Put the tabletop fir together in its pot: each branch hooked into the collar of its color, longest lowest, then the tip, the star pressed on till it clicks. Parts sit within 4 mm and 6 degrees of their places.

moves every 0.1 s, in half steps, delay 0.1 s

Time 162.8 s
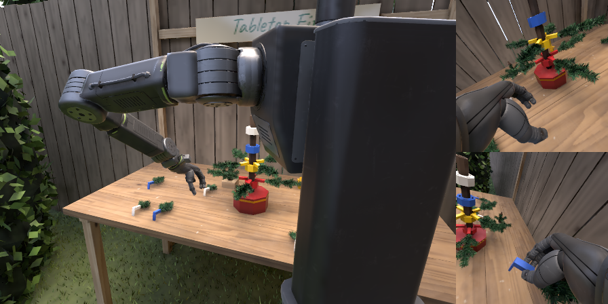C517 R610556495473595488460500592007t513527604i521546605m505547605r492535547l482535543e667505414 L472599461530594486459499409045t513490605i519432605m505432605r491466556l482467550e417513396

B511538470
B512544465
B514550460
B515555456
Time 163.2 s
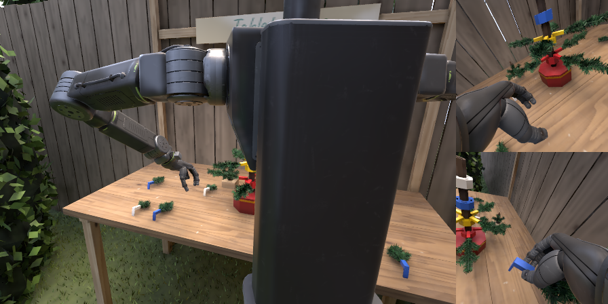C517 R603556490472596491470500595007t513527604i521546605m505547605r492535547l482535543e653505404 L462599472528594483449499414045t513490605i519432605m505432605r491466556l482467550e403513412

B517559453
B518563450
B519566447
B519568445
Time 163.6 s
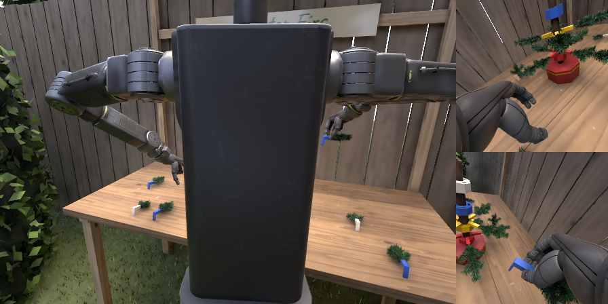C517 R595556485471596495483500598007t513527604i521546605m505547605r492535547l482535543e630505392 L453599485526594479439499421045t513490605i519432605m505432605r491466556l482467550e384513438

B520569445
B521570444
B521570444
B520569445
